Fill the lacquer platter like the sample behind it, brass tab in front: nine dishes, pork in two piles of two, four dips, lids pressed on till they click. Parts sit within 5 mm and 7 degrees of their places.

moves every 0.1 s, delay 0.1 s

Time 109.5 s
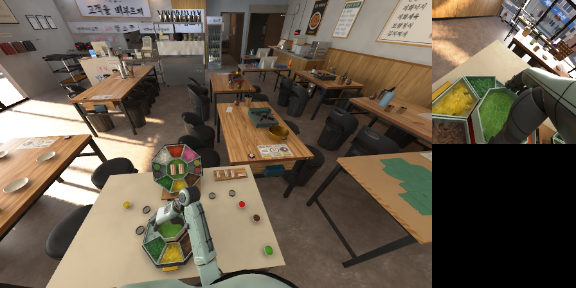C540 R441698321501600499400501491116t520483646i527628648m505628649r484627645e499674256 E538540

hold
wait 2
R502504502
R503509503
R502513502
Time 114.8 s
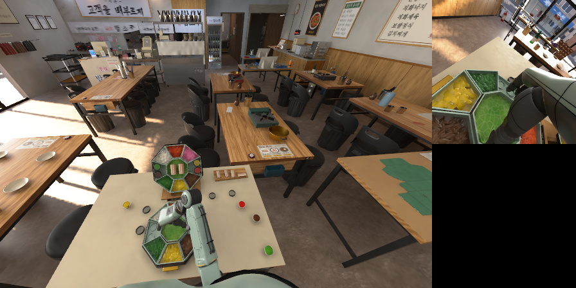C540 R444704324500600500400500495078t520490648i520622649m508552590r486549580e500674254 E538540

R526499524500515500500t500510501i500490501
R534499531501518500500i500490500
R540499536501521500500t500505499i500494500
R543498539500523500500t500503498i500495500
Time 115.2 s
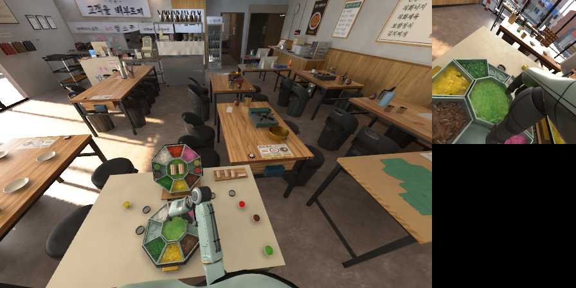C540 R456703335500600500401500517061t520501650i520610650m508552590r486549580e503674256 E538540

R543498541500523499500t500506499i500496500
R543499542501523499500t500501500i500494500m500500499
R543499542501523499500i500499500
R542498542501522499500t500502500i500499500
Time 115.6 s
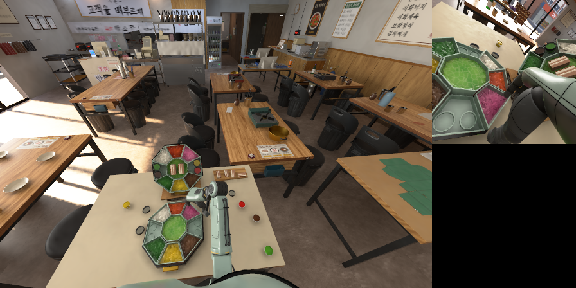C540 R475703353499600499413500550054t520505649i520604650m508552590r486549580e506673262 E538540

R541498542501522499500t500507500i500495500m500500499r500500499
R540498544501522499500t499500500i500499500m500501500r500499500
R539498545501521499500t499500500i500501500
R539498546501521498500m500500501r500500501
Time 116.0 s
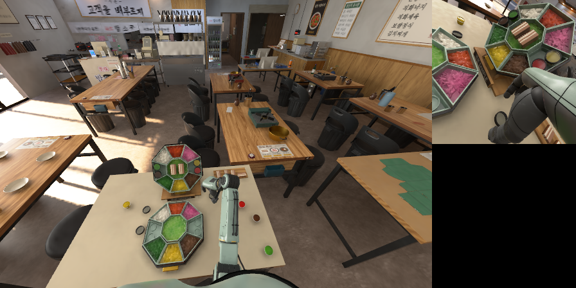C540 R495702374499600499437500578053t519507649i520603650m508553589r486548580e509669272 E538540

R538499546501521498500
R536499547501520499500
R535499548501520499500
R535498549501520499500
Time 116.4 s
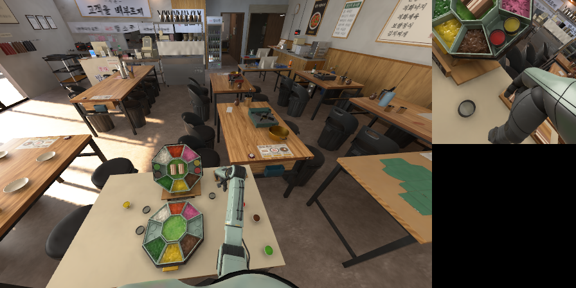C540 R510702392499600499460501592053t519507649i520604650m508552590r486549580e514663286 E538540

R533499549502520499500
R530499546502518499500
R526499540501516499500
R520499532501512499500
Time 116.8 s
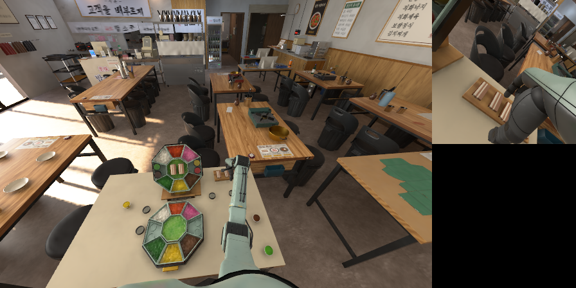C540 R525702414499600498490502600053t519507649i520605650m508552590r486549580e517653301 E538540

R513499523502508499500
R507499514502505499500
hold
R499499501501501499500
